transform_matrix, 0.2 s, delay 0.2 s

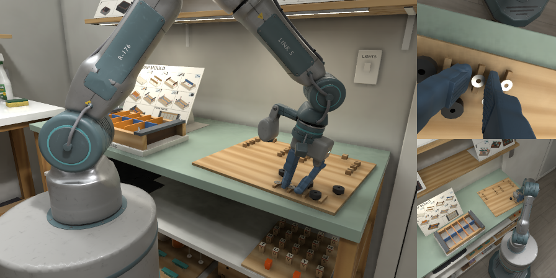R 274 -426 25, 8 22 -97, 33 91 23, 21. Base. Camera -437 -474 359, 89 34 -30, 35 -94 1
matrix: -0.940 0.331 0.082 0.274 0.341 0.914 0.220 -0.426 -0.002 0.234 -0.972 0.025; gripper: 0.021
base: 0.000 0.000 0.000

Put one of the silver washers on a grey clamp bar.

matrix: -0.940 0.332 0.082 0.274 0.342 0.914 0.219 -0.427 -0.003 0.234 -0.972 0.020
